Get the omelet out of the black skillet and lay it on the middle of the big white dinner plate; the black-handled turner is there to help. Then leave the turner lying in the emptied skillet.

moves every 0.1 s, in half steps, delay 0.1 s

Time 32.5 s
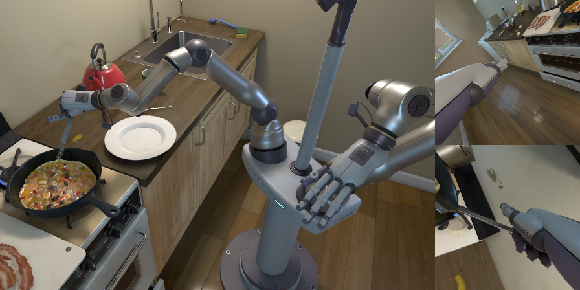C541 R375672488443573539418449475000t571606587i522530570m505526564r489523554 L572642375500600500577500564034t561386582i533341606m505330611r478340606

R491522496488482490500
R493524493486486491500
R496530493486488491500
R498534490486490491500
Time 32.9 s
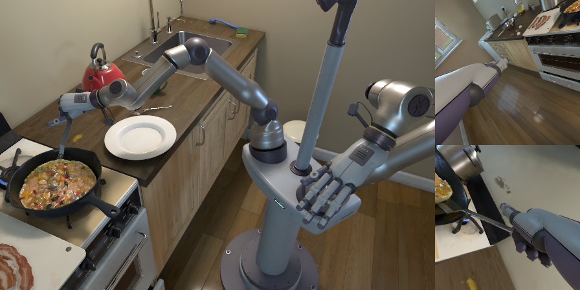C541 R373677487444579525418452469000t571606587i522530570m505526564r489523554 L572642376500600500577500564034t561386582i533341606m505330611r478340606

R500528492486494491500
R500520492488498492500
R501510494
hold
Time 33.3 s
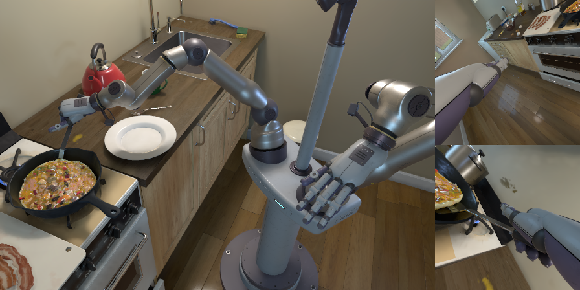C541 R373684484449585514416455470000t571606587i522530570m506526564r489523554 L572642375500600500577500564034t561386582i533341606m505330611r478340606

hold
R500500500i500501497m500501498r500501498
hold
R502496502500502498500
R509492504501504496500
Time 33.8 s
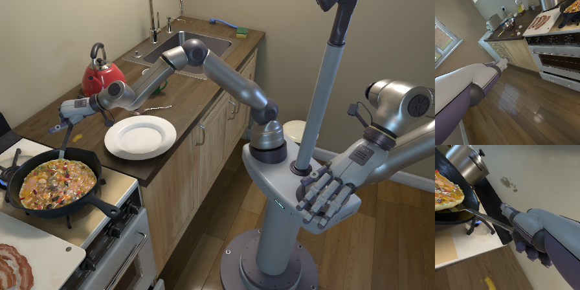C541 R373684485450585514415455471000t571606587i522530570m506526563r489523554 L572642375500600500577500564034t561386582i533341606m505330611r478340606

R516484509505508493500i500501500m500501501r500501505
R519476512508510490500r500502504
R515472511510506490500m500502500
R507470507513500491500i500501499m500502500r500501501
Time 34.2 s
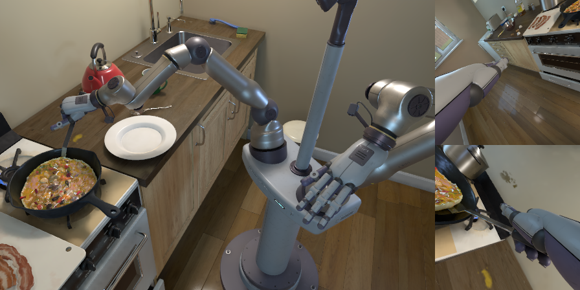C541 R377680487457587522411463473000t571606587i522531572m506526565r489524559 L572642375500600500577500564034t561386582i533341606m505330611r478340606

R496480503509492492500i500501494m500502496r500501496
R480500502497484495500t499500500r500501493
R473514495489478496500t498500500
R473516487487478498500
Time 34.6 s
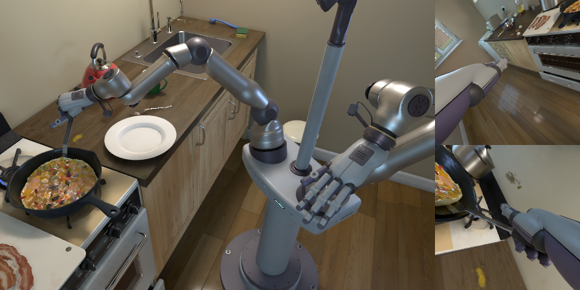C541 R374679488459589521412467465000t571606587i522531571m506526564r489523555 L572642376500600500577500564034t561386582i533341606m505330611r478340606

R480514482487480498500t501499500
R488514480489486498500
R496512478489492498500
R502512479489496496500
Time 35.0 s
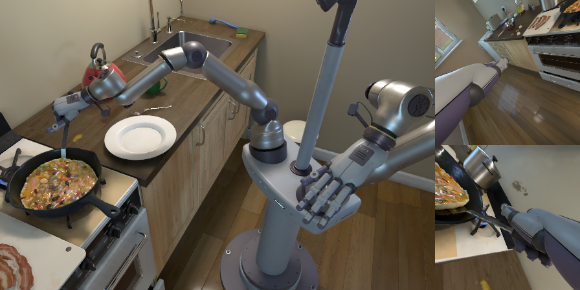C541 R370683483458590509417466457000t570605587i522531571m506526564r489523554 L572642375500600500577500564034t561386582i533341606m506330611r478340606

R508514480489500496500
R510514480489502496500
R512512481491502496500
R514512481491502498500
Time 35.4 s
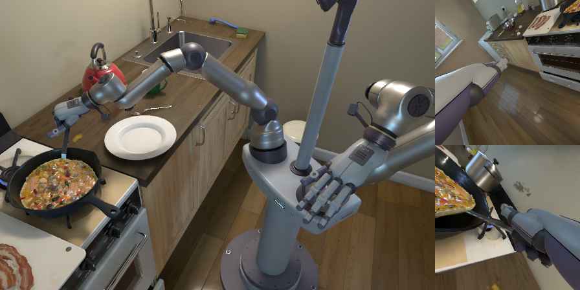C541 R372686479460592504415465459000t571605587i522530571m506526564r489523554 L572642376500600500577500564034t561386582i533341606m505330611r478340606

R513510483491504498500
R510508488491504498500
R508504490
hold
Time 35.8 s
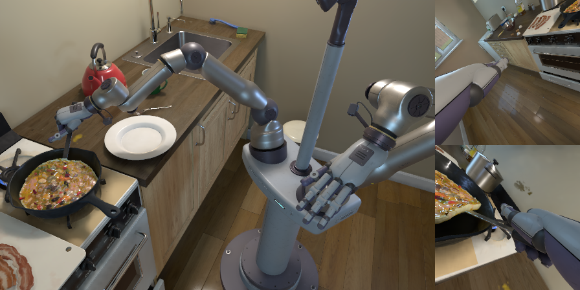C541 R374688476461592502414465463000t571605587i522530571m505526564r489523554 L572642376500600500577500564034t561386582i533341606m506330611r478340606

hold
hold
R501498496496500501500
R502502491
R503506487494500499500
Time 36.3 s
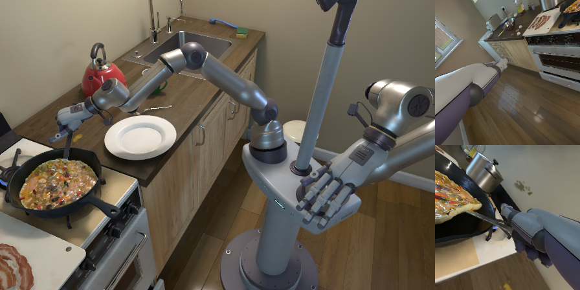C541 R375689475461592501414464463000t571605587i522530571m505526564r489523554 L572642376500600500577500564034t561386582i533341606m506330611r478340606

R507508482
R507508482494500499500
R508508480492500500500
R508510480492500500500
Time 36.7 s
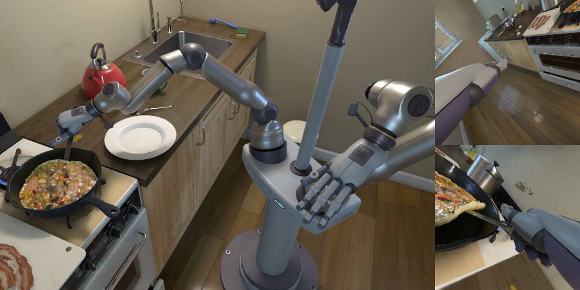C541 R376691472461592498414463465000t571605587i522530571m505526564r489523554 L572642376500600500577500564034t561386582i533341606m506330611r478340606

R509508482494502499500
R507506486494502499500
R508502488
R505500493496500501500
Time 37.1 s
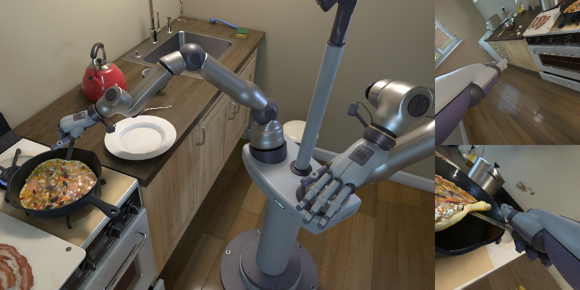C541 R378693469461592495413462467000t571605587i522530571m505526564r489523554 L572642376500600500577500564034t561386582i533341606m506330611r478340606

hold
hold
hold
hold
R500498500496500501500
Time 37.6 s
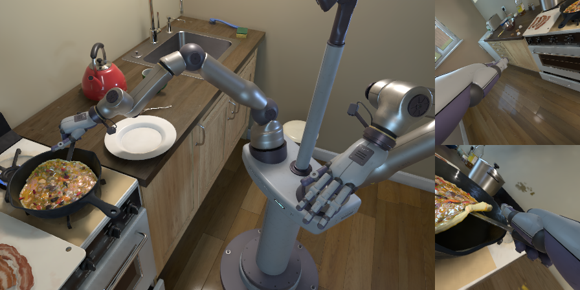C541 R378693468461592495414462468000t571605587i522530571m505526564r489523554 L572642375500600500577500564034t561386582i533341606m506330611r478340606

R500496500494500499500
R500494502490502500500
R503494504484504501500
R507494505482506502500
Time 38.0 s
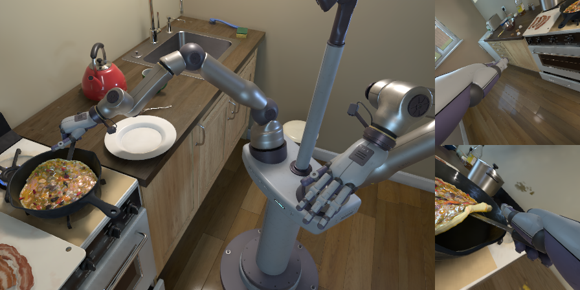C541 R379693468461592493413461469000t571605587i522530572m506526564r489523554 L572642375500600500577500564034t561386582i533341606m506330611r478340606

R509494504482506500500t496502500
R511496504482508500500t493504499
R513496503482510502500t492504499
R516494499482510502500
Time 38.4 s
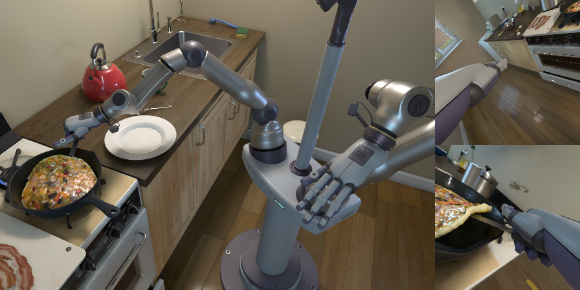C541 R380693469460590485413457477000t568607587i522530572m505526564r489523554 L572642376500600500577500564034t561386582i533341606m506330611r478340606

R516496499480512502500t496501499
R518494498482512502500t497501499
R518492498484510501500
R512492500486508501500t498501500
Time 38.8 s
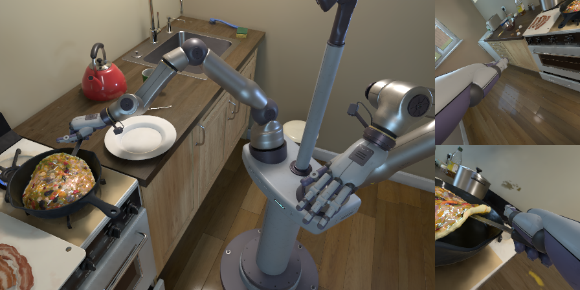C541 R385693469456588480412453490000t561610586i522530572m505526564r489523554 L572642375500600500577500564034t561386582i533341606m505330611r478340606

R506496501488504500500
R504498499490502500500t499500500
R502496500490500500500
hold
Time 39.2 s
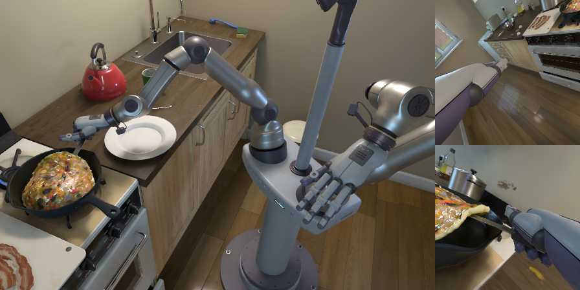C541 R386693469455586478412453495000t559610586i522530572m505526564r489523554 L572642375500600500577500564034t561386582i533341606m505330611r478340606

R500494500492500500500
hold
hold
hold
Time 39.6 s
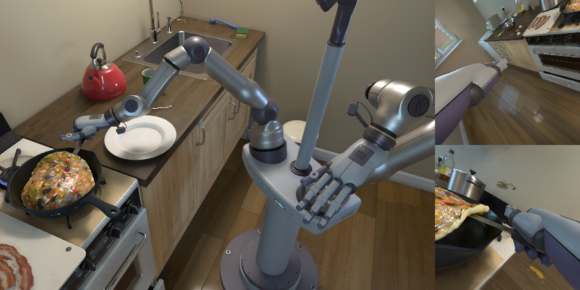C541 R386693469455586477412453495000t559610586i522530572m506526564r489523554 L572642375500600500577500564034t561386582i533341606m506330611r478340606

hold
hold
R502492498492500500500
R504490497490502500500
R509490496488506502500
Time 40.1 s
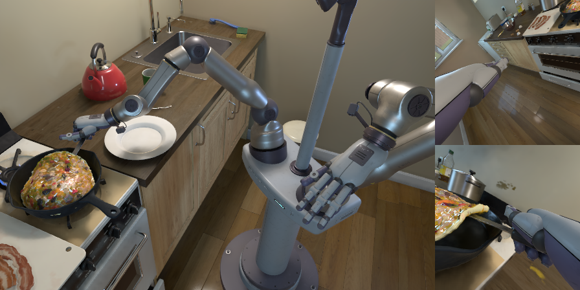C541 R386692469455586476412453497000t559610586i522530572m505526564r489523554 L572642375500600500577500564034t561386582i533341606m506330611r478340606

R514494497484508503500
R518494496482510502500
R518490496480512502500
R517486494480512502500
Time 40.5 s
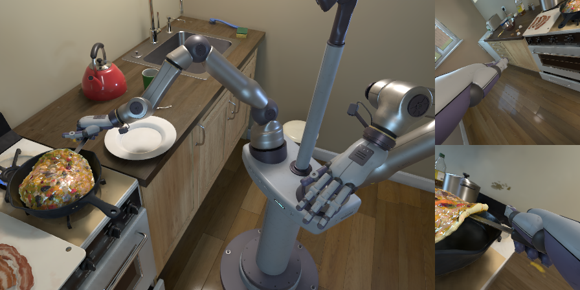C541 R389691468452583472413452507000t559610586i522530572m506526564r489523554 L572642375500600500577500564034t561386582i533341606m505330611r478340606

R515484495482510502500
R513480495484508501500
R509478496484506503500
R507480496488504502500
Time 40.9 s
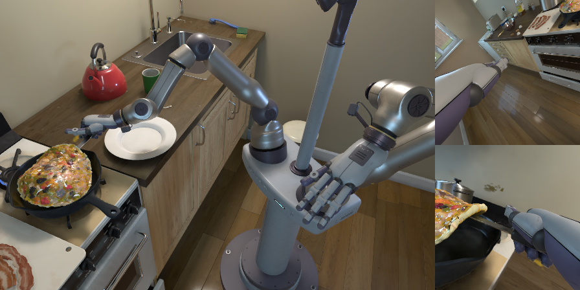C541 R392688467449580469414451517000t559610586i522530573m505526564r489523554 L572642375500600500577500564034t561386582i533341606m506330611r478340606

R505484497490504502500
R504486497
R500490500492502502500
R500492500
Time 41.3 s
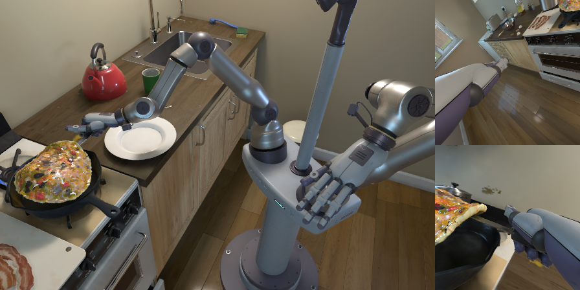C541 R393686466447579468415451519000t559610586i522530573m506526564r489523554 L572642375500600500577500564034t561386582i533341606m505330611r478340606

hold
hold
hold
hold
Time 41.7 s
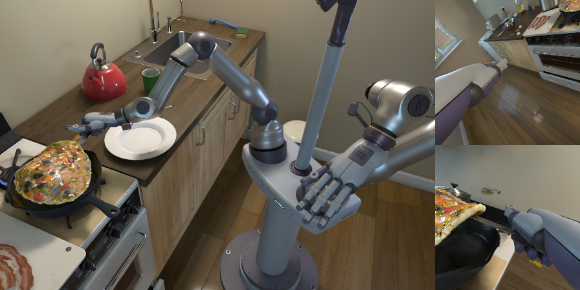C541 R393686466447579468415451520000t559610586i522530573m505526564r489523554 L572642375500600500577500564034t561386582i533341606m506330611r478340606

hold
hold
hold
hold
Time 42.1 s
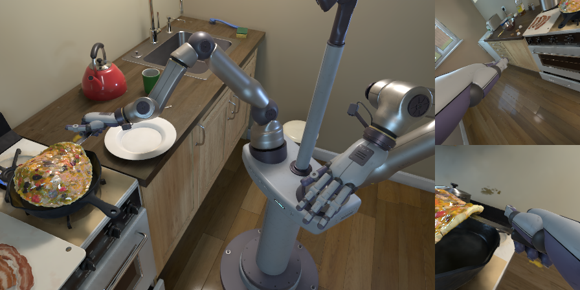C541 R393686466447579468415451520000t559610586i522530573m506526564r489523554 L572642375500600500577500564034t561386582i533341606m506330611r478340606

hold
hold
hold
hold
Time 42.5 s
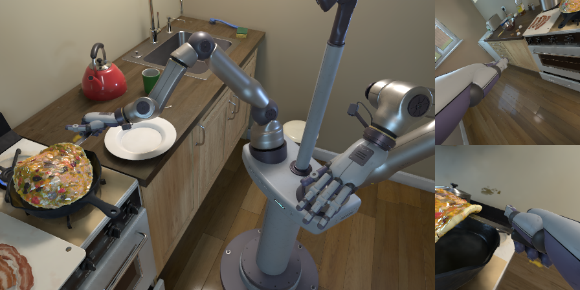C541 R393686466447579468415451520000t559610586i522530573m506526564r489523554 L572642375500600500577500564034t561386582i533341606m505330611r478340606

hold
R500496500494498499500
R500498500491498498500
R498498500491498494500
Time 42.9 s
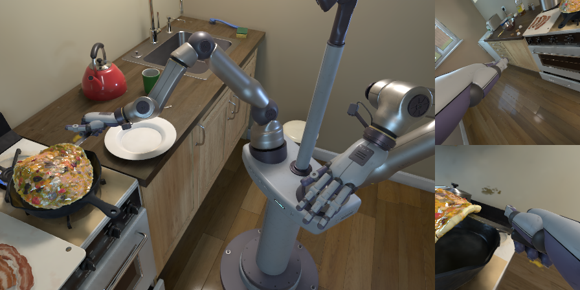C541 R393686466449579467414452519000t559610586i522530573m505526564r489523554 L572642375500600500577500564034t561386582i533341606m506330611r478340606

R496500503490498492500
R495502505490496490500
R491502508487496488500
R490502510487496488500
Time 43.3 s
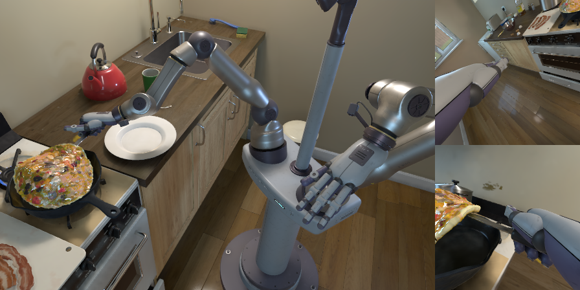C541 R392687467456582463410460519000t559610586i522530573m505526564r489523554 L572642375500600500577500564034t561386582i533341606m506330611r478340606

R490502510489496488500
R490502512490496490500
R490500510489496494500
R490498510
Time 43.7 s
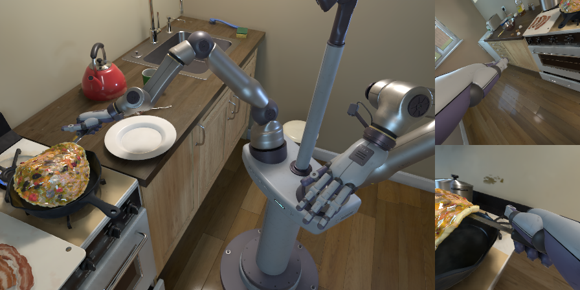C541 R390689469463584460407467517000t559610586i522530573m505526564r489523554 L572642375500600500577500564034t561386582i533341606m506330611r478340606

R491498508491500498500
R495496505
R496496503
hold
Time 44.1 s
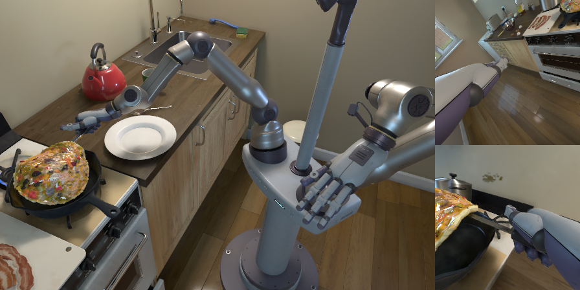C541 R389690471465584458406469517000t559610586i522530573m505526564r489523554 L572642375500600500577500564034t561386582i533341606m506330611r478340606

hold
hold
hold
R500492498
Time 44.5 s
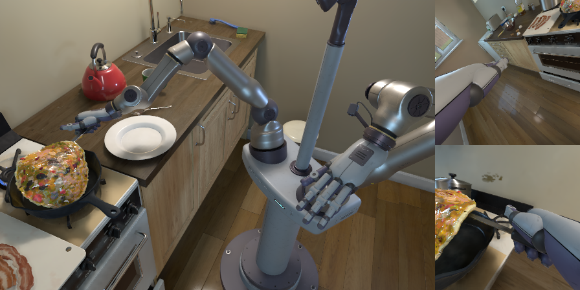C541 R388690471464584458407469517000t559610586i522530573m506526564r489523554 L572642375500600500577500564034t561386582i533341606m505330611r478340606

R497490496
hold
hold
hold
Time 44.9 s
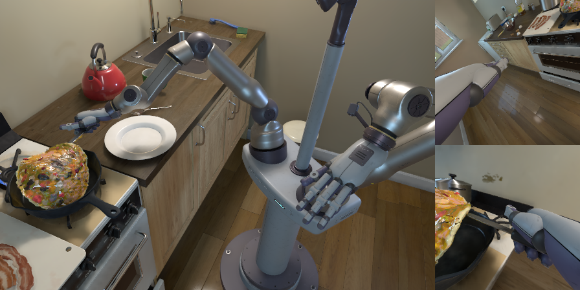C541 R388689471464584458407469517000t559610586i522530573m506526564r489523554 L572642375500600500577500564034t561386582i533341606m506330611r478340606

hold
hold
hold
hold
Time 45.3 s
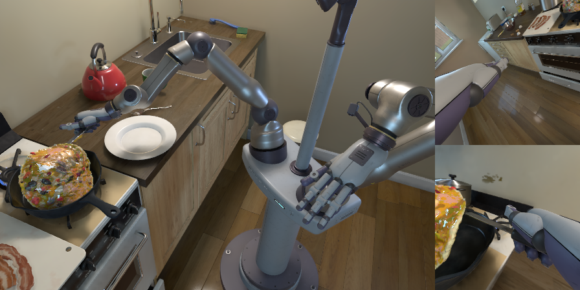C541 R388689471464583458407469518000t559610586i522530573m505526564r489523554 L572642375500600500577500564034t561386582i533341606m505330611r478340606

hold
hold
R500496498496500501500
hold
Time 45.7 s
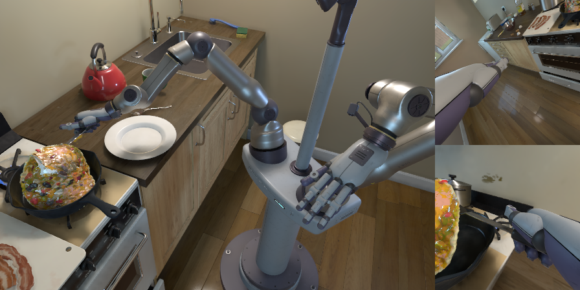C541 R388689471464583458407469518000t559610586i522530572m505526564r489523554 L572642375500600500577500564034t561386582i533341606m506330611r478340606

R502496498
Rt502499500
Rt505498501
Rt508497502
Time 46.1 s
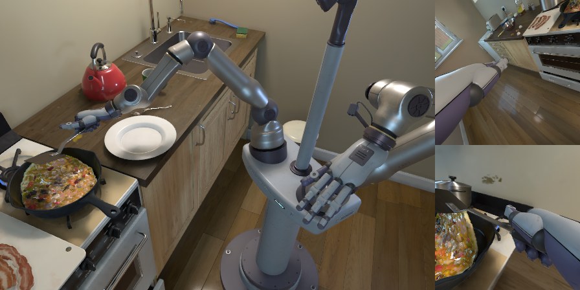C541 R388688471464583457407469518000t561609586i522531571m505526564r489523554 L572642375500600500577500564034t561386582i533341606m506330611r478340606

Rt510496502
hold
hold
hold
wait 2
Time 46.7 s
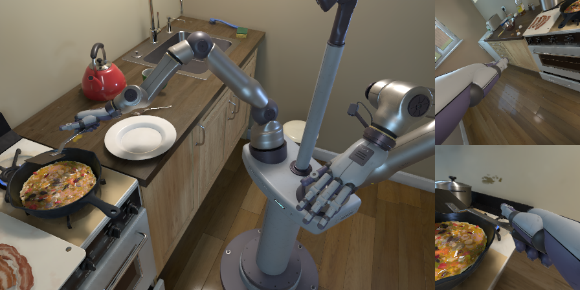C541 R388688471464583457407469518000t571605588i522531571m505526564r489523554 L572642375500600500577500564034t561386582i533341606m505330611r478340606

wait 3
R499492504504500501500
R498484511511500502500
R498468519519498502500
R495458526529498504500
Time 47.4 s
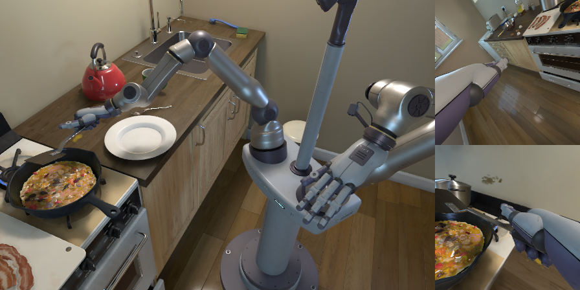C541 R388686472464585462407467516000t571605588i522531571m506526564r489523554 L572642375500600500577500564034t561386582i533341606m506330611r478340606

R492446530538498505500
R492440530542498504500
R495434527542498506500
R496436521544498505500
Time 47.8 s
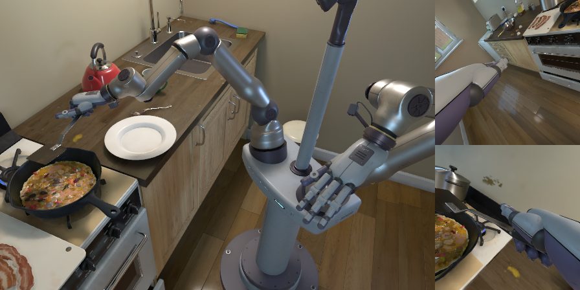C541 R386673481461591489408461503000t571605588i522531571m505526564r489523554 L572642375500600500577500564034t561386582i533341606m506330611r478340606

R495436515546498505500
R498438509544498505500
R498438500544498505500
R497438495544498505500
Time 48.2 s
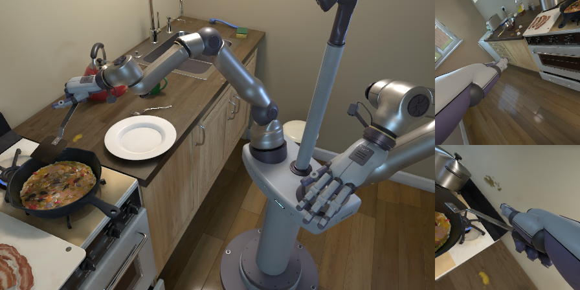C541 R386661484458590515409459489000t571605588i522531571m505526564r489523554 L572642376500600500577500564034t561386582i533341606m505330611r478340606

R500444488544498505500
R501446484544498505500
R499448476544498505500
R500454471542498506500
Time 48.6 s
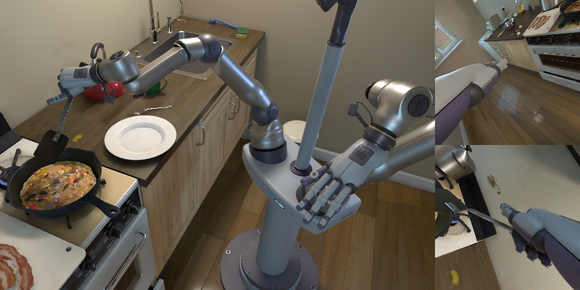C541 R385647482454576546411463473000t571605588i522531571m505526564r489523554 L572642376500600500577500564034t561386582i533341606m506330611r478340606

R503460465542498508500
R503464463542498506500
R502470459544498505500
R505474456544498505500
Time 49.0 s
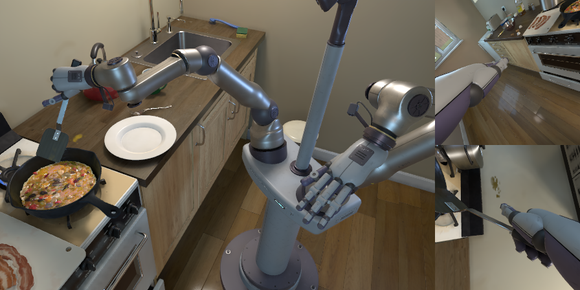C541 R386638475451556567413470460000t571605588i522531571m506526564r489523554 L572642375500600500577500564034t561386582i533341606m506330611r478340606

R506480452542498506500
R506486448542498506500
R505494446544498505500
R505498446544496505500
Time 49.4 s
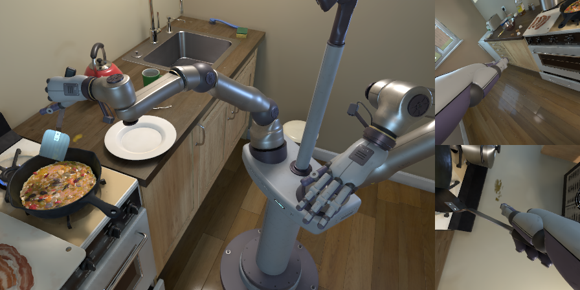C541 R387634466448534579415480452000t571605588i522530571m505526564r489523554 L572642375500600500577500564034t561386582i533341606m506330611r478340606

R506502452538498505500
R506504458532498506500
R504504469523498503500
R503502483515500501500
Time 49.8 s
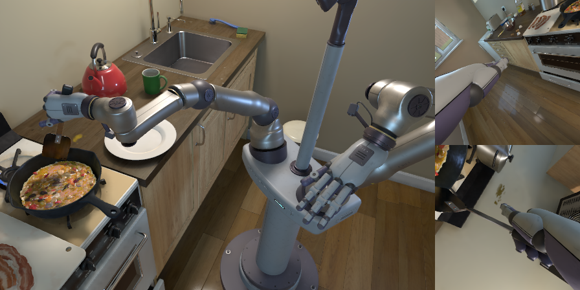C541 R388633456446510584416491447000t571605588i522530570m505526564r489523554 L572642375500600500577500564034t561386582i533341606m506330611r478340606

R500502492508500500500
R500500498504500501500
hold
hold
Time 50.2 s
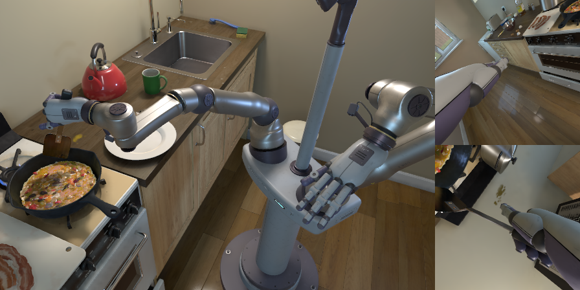C541 R388633454446504584416494446000t571605588i522530570m506526564r489523554 L572642375500600500577500564034t561386582i533341606m506330611r478340606

R500500500500500500500
hold
R498502502
R498506509502500500500
R499510515
R498514521
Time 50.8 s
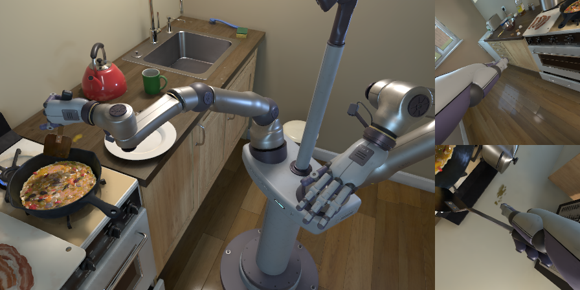C541 R388634455446503584416495446000t571605588i522530570m506526564r489523554 L572642375500600500577500564034t561386582i533341606m506330611r478340606

R499518523502500498500
R499520523
R499520516
R498524509
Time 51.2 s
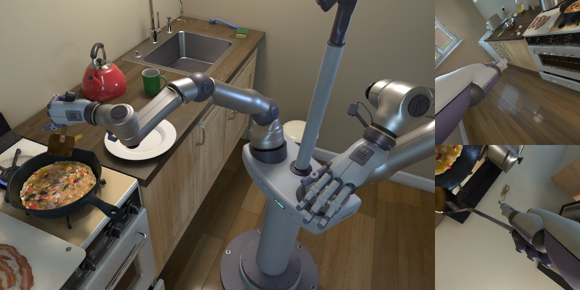C541 R388639460446503584416496446000t571605587i522530570m506526564r489523554 L572642376500600500577500564034t561386582i533341606m506330611r478340606

R500522502
R500524498
R500518498
R500516498
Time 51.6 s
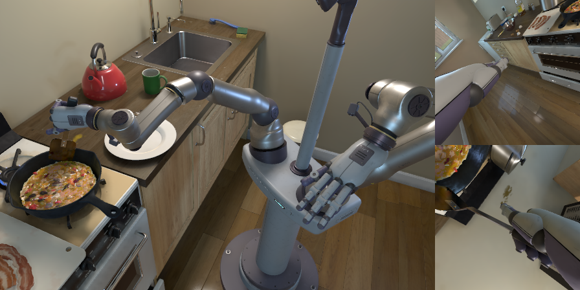C541 R387643460446504584416496446000t571606587i522530570m506526564r489523554 L572642375500600500577500564034t561386582i533341606m505330611r478340606

R498510509494500499500
R495506524483500495500
R494504540476502493500
R493504544472500493500
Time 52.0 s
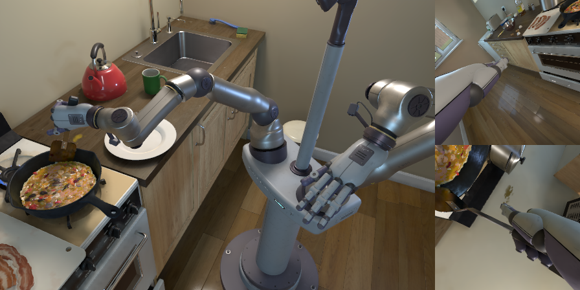C541 R387645465446514583416492447000t571606587i522530570m505526564r489523554 L572642375500600500577500564034t561386582i533341606m506330611r478340606

R491508547470500494500
R493512544468500494500
R494516540468500492500m500502498
R495522538466500493500i500501499m500502500r500502503
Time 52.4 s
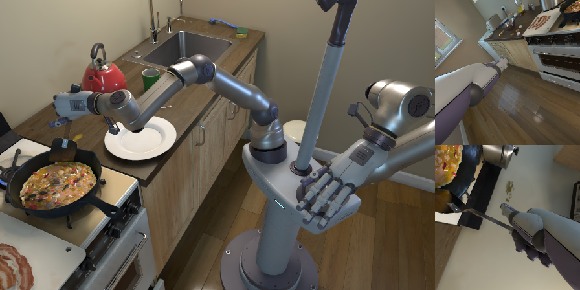C541 R385649474448535577415484450000t571605588i522530570m505526564r489523554 L572642376500600500577500564034t561386582i533341606m506330611r478340606

R495526534465500491500i500501500r500502504
R488530533467498488500i500501496m500501498r500501498
R481532524468494484500i500501500m500502501r500501502
R471534518472492481500i500501499m500502500
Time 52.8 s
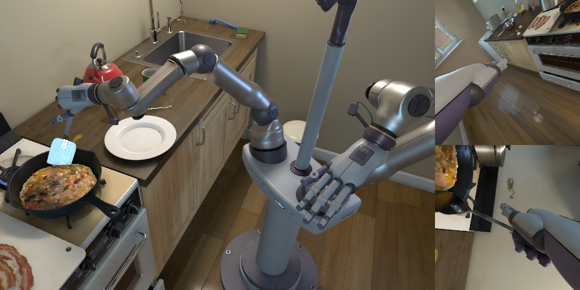C541 R383656481451557565414479453000t571605588i522531572m506526565r489523556 L572642376500600500577500564034t561386582i533341606m506330611r478340606

R466534511473490479500r500501501
R461538510475486479500i500500494m500501495r500501495
R462532506478486482500r500501493
R467526501483488487500
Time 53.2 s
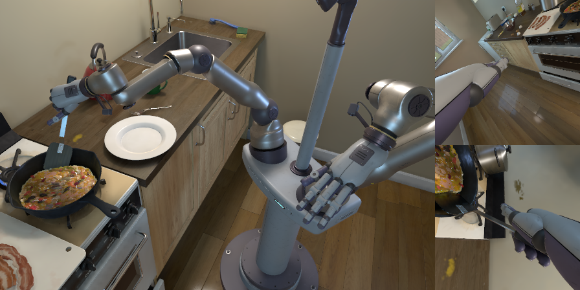C541 R375663484456575549415484450000t571605588i522530571m506526565r489523556 L572642376500600500577500564034t561386582i533341606m506330611r478340606

R481516496488490492500i500501495
R491508496
hold
hold
